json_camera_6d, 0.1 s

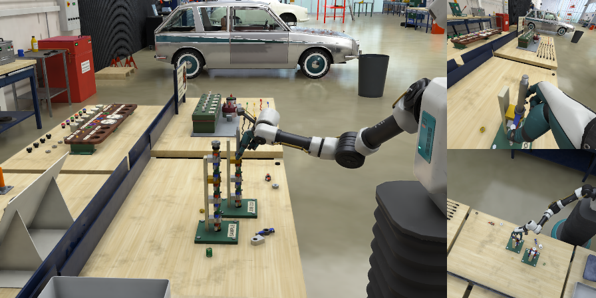R 60 15 1800, -49 81 32, 8 -33 94, 50, tips 15 2 125, 15 88 125, 7 45 62, -10 42 56, -22 42 51. Base. Camera 1587, -1 -95 -32
{"arm": {"position": [0.060, 0.015, 1.800], "rotation": [-0.871, -0.482, -0.096, 0.076, -0.326, 0.942], "gripper": 0.050, "thumb": [0.015, 0.002, 0.125], "index": [0.015, 0.088, 0.125], "middle": [0.007, 0.045, 0.062], "ring": [-0.010, 0.042, 0.056], "little": [-0.022, 0.042, 0.051]}, "base": [0.000, 0.000, 0.000]}

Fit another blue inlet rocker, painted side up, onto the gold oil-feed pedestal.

{"arm": {"position": [0.060, 0.022, 1.802], "rotation": [-0.870, -0.483, -0.097, 0.077, -0.327, 0.942], "gripper": 0.035, "thumb": [0.015, 0.012, 0.125], "index": [0.016, 0.078, 0.126], "middle": [0.007, 0.044, 0.063], "ring": [-0.011, 0.043, 0.056], "little": [-0.022, 0.042, 0.051]}, "base": [0.000, 0.000, 0.000]}
